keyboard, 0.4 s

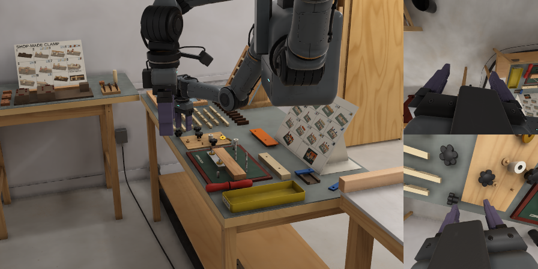R -103 815 2190, 1 100 0, 70 0 -72, 58. L -83 370 1029, 0 100 0, -3 0 100, 94. Base. Camera 883, -1 36 93, 100 2 0

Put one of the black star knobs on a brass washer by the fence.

R> a13 f11 w29 q3
